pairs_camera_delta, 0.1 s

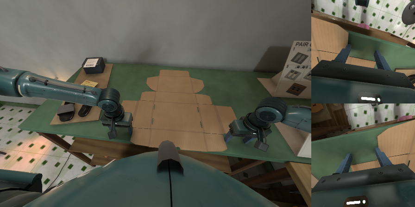R 349 159 494, 3 67 74, -100 -5 8, 69. L -153 127 522, -2 67 75, -100 -8 4, 70. Base. Head 5 48. Camera 487, 0 -67 -74

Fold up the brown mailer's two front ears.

R: position x=-4 y=-11 z=-11 rotation rx=+0.1 ry=-0.1 rz=+0.1 grip=+1 | L: position x=+3 y=-10 z=-11 rotation rx=+0.1 ry=+0.1 rz=-0.1 grip=+1 | base forward=+0 left=+0 turn_left=+0.0
